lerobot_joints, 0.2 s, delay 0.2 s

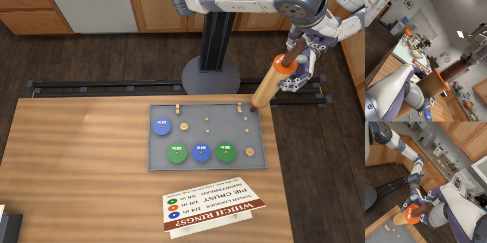R joints 110 1 -65 43 120 -101 -51, 548 58 419, 0 1 -100, -31 95 1, 20, tips 15 30 124, 23 63 125, 6 65 125, -10 40 62, -21 39 56. L joints 57 58 -60 124 15 -20 149, 548 63 286, 17 -99 0, -99 -17 -1, 52, tips 16 -14 124, 24 -81 125, 7 -82 125, -10 -43 56, -22 -42 51. Torso joints 701. Base. Camera 920 -243 880, -35 1 -94, 3 100 0
{"right_j1.pos": 110.1, "right_j2.pos": 1.5, "right_j3.pos": -65.3, "right_j4.pos": 42.8, "right_j5.pos": 119.5, "right_j6.pos": -100.7, "right_j7.pos": -51.2, "right_grip.pos": 21, "right_thumb_x.pos": 14.8, "right_thumb_y.pos": 29.6, "right_thumb_z.pos": 123.6, "right_index_x.pos": 23.4, "right_index_y.pos": 63.4, "right_index_z.pos": 125.1, "right_middle_x.pos": 5.8, "right_middle_y.pos": 65.5, "right_middle_z.pos": 124.7, "right_ring_x.pos": -9.7, "right_ring_y.pos": 40.4, "right_ring_z.pos": 62.2, "right_little_x.pos": -21.0, "right_little_y.pos": 39.3, "right_little_z.pos": 55.8, "left_j1.pos": 56.5, "left_j2.pos": 57.5, "left_j3.pos": -60.3, "left_j4.pos": 123.7, "left_j5.pos": 15.0, "left_j6.pos": -19.5, "left_j7.pos": 148.9, "left_grip.pos": 54, "left_thumb_x.pos": 15.8, "left_thumb_y.pos": -14.2, "left_thumb_z.pos": 124.1, "left_index_x.pos": 23.8, "left_index_y.pos": -81.4, "left_index_z.pos": 125.5, "left_middle_x.pos": 6.7, "left_middle_y.pos": -81.5, "left_middle_z.pos": 125.4, "left_ring_x.pos": -10.3, "left_ring_y.pos": -43.0, "left_ring_z.pos": 56.0, "left_little_x.pos": -22.3, "left_little_y.pos": -42.1, "left_little_z.pos": 51.0, "t1.pos": 701.5, "forward.pos": 0.0, "left.pos": 0.0, "turn_left.pos": 0.0}

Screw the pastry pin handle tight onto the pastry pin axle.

{"right_j1.pos": 112.1, "right_j2.pos": 11.7, "right_j3.pos": -71.8, "right_j4.pos": 64.0, "right_j5.pos": 112.3, "right_j6.pos": -83.4, "right_j7.pos": -15.2, "right_grip.pos": 3, "right_thumb_x.pos": 17.8, "right_thumb_y.pos": 57.6, "right_thumb_z.pos": 112.6, "right_index_x.pos": 21.7, "right_index_y.pos": 47.2, "right_index_z.pos": 120.1, "right_middle_x.pos": 5.8, "right_middle_y.pos": 51.5, "right_middle_z.pos": 118.7, "right_ring_x.pos": -9.8, "right_ring_y.pos": 40.4, "right_ring_z.pos": 59.2, "right_little_x.pos": -21.1, "right_little_y.pos": 40.5, "right_little_z.pos": 53.0, "left_j1.pos": 56.5, "left_j2.pos": 57.7, "left_j3.pos": -60.4, "left_j4.pos": 123.7, "left_j5.pos": 15.1, "left_j6.pos": -19.4, "left_j7.pos": 148.9, "left_grip.pos": 39, "left_thumb_x.pos": 17.4, "left_thumb_y.pos": -54.3, "left_thumb_z.pos": 112.0, "left_index_x.pos": 21.8, "left_index_y.pos": -60.4, "left_index_z.pos": 121.6, "left_middle_x.pos": 6.6, "left_middle_y.pos": -60.5, "left_middle_z.pos": 120.1, "left_ring_x.pos": -10.6, "left_ring_y.pos": -42.5, "left_ring_z.pos": 55.7, "left_little_x.pos": -21.9, "left_little_y.pos": -42.1, "left_little_z.pos": 51.0, "t1.pos": 700.5, "forward.pos": 0.0, "left.pos": -0.1, "turn_left.pos": 0.0}
